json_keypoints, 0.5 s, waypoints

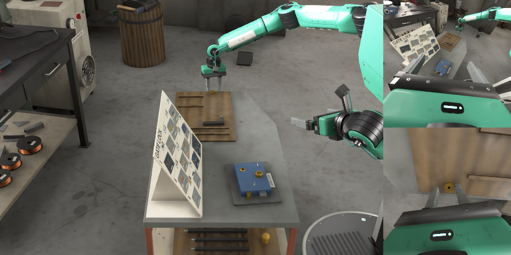R 583 -649 39, 0 2 -100, 100 8 0, 42. L 498 283 449, 25 -89 -37, -97 -26 -4, 110. Base. Camera 996 1310 1152, -13 -82 -56, -99 16 -1
{"right": {"points": [583.8, -651.4, 159.1, 552.3, -651.3, 39.2, 614.2, -646.2, 39.0]}, "left": {"points": [467.2, 390.3, 493.5, 434.9, 266.3, 446.5, 560.4, 299.7, 452.0]}, "base": [0.0, 0.0, 0.000]}

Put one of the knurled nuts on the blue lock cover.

{"right": {"points": [587.7, -649.8, 151.6, 556.4, -651.1, 31.7, 618.3, -646.1, 31.5]}, "left": {"points": [467.0, 390.1, 493.5, 434.8, 266.1, 446.5, 560.3, 299.5, 452.1]}, "base": [0.0, 0.1, 0.000]}
